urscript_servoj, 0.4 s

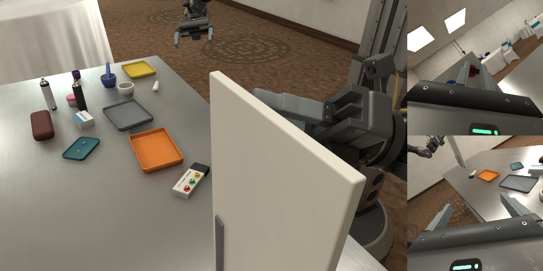R joints 11 62 -49 81 -13 43 -137, 454 -364 171, 47 84 -28, 85 -52 -12, 110. L joints 50 37 -89 34 60 30 -132, 739 408 361, 83 -47 29, -9 -64 -76, 24. Torso joints 943. Camera 925 653 531, -36 -74 -56, -89 46 -3
servoj([0.1939, 1.0759, -0.8584, 1.4147, -0.2186, 0.7489, -2.3906]) # right
rq_move(0) # right
servoj([0.8666, 0.6405, -1.5461, 0.5987, 1.0435, 0.5252, -2.2986]) # left
rq_move(200) # left
set_torso([0.943])

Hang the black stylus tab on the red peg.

servoj([0.8638, 0.6082, -1.5084, 0.5396, 1.0304, 0.5640, -2.2906]) # left
rq_move(255) # left
